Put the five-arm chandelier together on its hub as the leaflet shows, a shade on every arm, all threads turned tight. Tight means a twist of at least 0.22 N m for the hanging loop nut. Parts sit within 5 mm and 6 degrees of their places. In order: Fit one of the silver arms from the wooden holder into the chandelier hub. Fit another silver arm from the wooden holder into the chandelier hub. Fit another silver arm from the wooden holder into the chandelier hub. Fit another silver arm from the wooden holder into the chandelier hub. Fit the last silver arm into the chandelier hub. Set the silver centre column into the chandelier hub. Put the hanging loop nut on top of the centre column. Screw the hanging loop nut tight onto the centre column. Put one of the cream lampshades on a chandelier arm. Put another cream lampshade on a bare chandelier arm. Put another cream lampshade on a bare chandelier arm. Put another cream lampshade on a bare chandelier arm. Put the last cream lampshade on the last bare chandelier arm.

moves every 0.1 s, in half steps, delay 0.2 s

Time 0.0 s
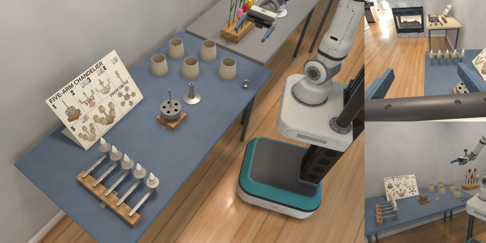C552 R563672491444523420418496556110e642603479

hold
R500506500
R500520500e498518501
R500534500e500536500
R500544500e500544500
R500544500e498542501
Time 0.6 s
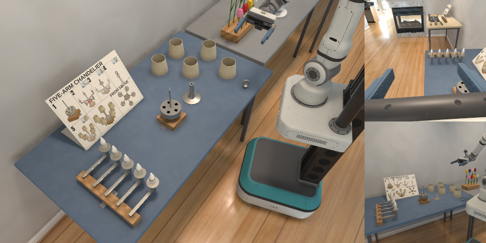C552 R563675491444523420418496556110e642604480

R500538500e502540499
R500524500e505532493
hold
hold
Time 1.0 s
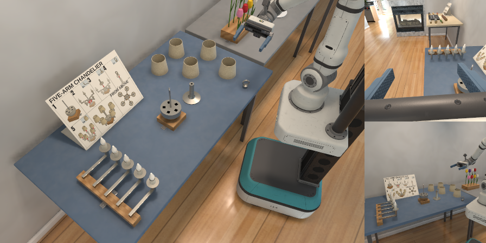C552 R563684491444523420418496556110e642613480

hold
hold
R500500500
B500500502
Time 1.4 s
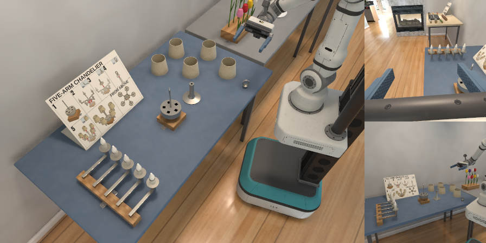C552 R563684491444523420418496556110e642615479

B498500508
B496500518
B493500531
B491500543
R500500497 B489500555
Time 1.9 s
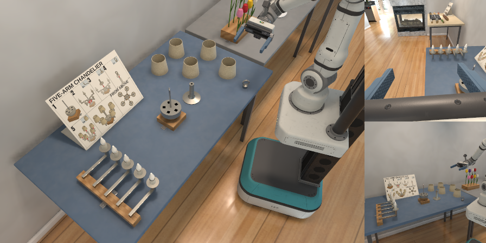C552 R564684489446523419417496555110e643615479

B488500567
B486499578
B484499588
B483499596
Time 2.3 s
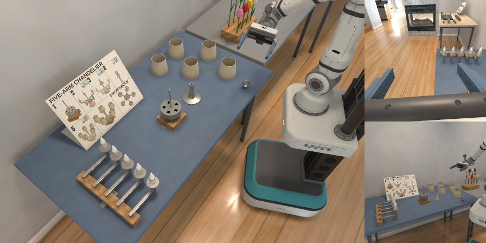C552 R568684477455523414411496545110e647615476

R502500499 B482499604
B481498611
R500500500500498500500 B481498617
B482499620
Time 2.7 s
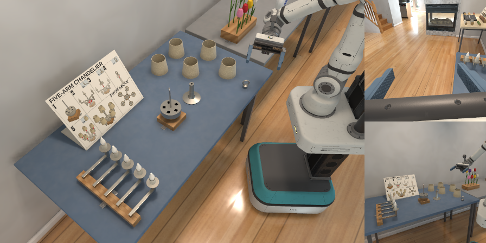C552 R576684458473523407404496527110e654615472

B481497619
B478494614
B480499605
B481498603
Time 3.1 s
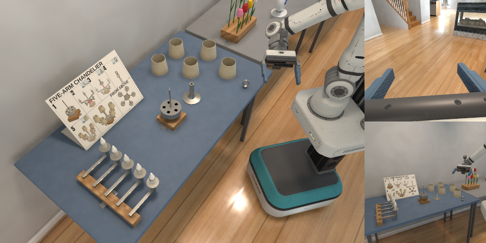C552 R592684435499523403400496500110e662615470

B480494594
B484499583
B486499577
B487495566
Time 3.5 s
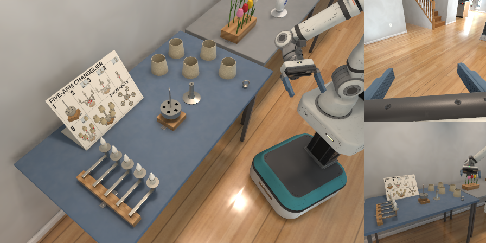C552 R611684420522523405403495476110e671615469

R500496518 B491498558
B493498551
R499502496500502500500 B493495538
B495496527
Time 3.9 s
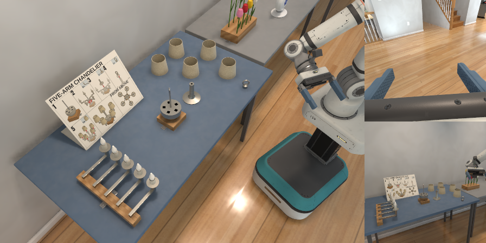C552 R625684408536524410408496462110e678615468

B498497516
R497500497 B502496507
B508496503
R499500498 B515496500
